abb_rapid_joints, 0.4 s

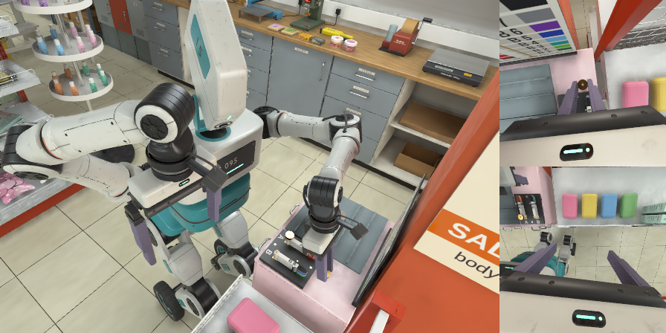R joints -9 143 46 82 -36 115 -148, 336 -285 307, 0 0 -100, 0 -100 0, 128. L joints 111 8 -92 78 -84 93 -101, 516 -2 72, 24 4 -97, 16 -99 0, 24. Torso joints 215. Base. Camera 645 -452 785, -51 54 -67, 69 72 6
T_ROB_R: MoveAbsJ [-9.3,143.1,45.6,82.0,-35.6,114.7,-147.9], vmax, fine, tool0;
T_ROB_R: g_MoveTo 128.0;
T_ROB_L: MoveAbsJ [111.3,8.0,-91.6,78.4,-83.6,92.8,-100.7], vmax, fine, tool0;
T_ROB_L: g_MoveTo 24.0;
Set_torso [215.1];
Set_base [0.0,0.0,0.0];

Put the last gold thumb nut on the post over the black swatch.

T_ROB_R: MoveAbsJ [-9.2,143.2,45.7,81.7,-35.6,114.9,-148.0], vmax, fine, tool0;
T_ROB_L: MoveAbsJ [115.5,8.3,-89.2,96.2,-78.3,93.3,-83.0], vmax, fine, tool0;
T_ROB_L: g_MoveTo 0.4;
Set_torso [213.8];
Set_base [-0.1,0.0,0.0];
